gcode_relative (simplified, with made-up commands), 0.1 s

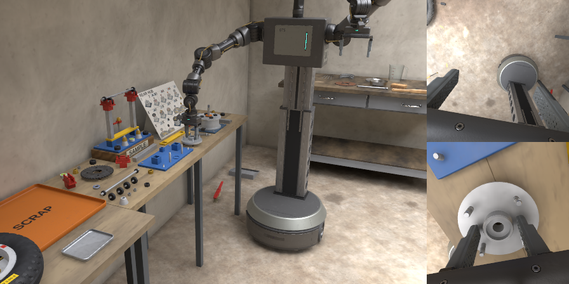R 561 -436 46, 0 1 -100, -14 -99 -1, 55. L 449 374 541, 0 0 -100, 0 -100 0, 110. Base. Camera 2372 566 785, -84 -40 -35, -43 90 0

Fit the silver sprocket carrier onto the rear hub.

G4 P0
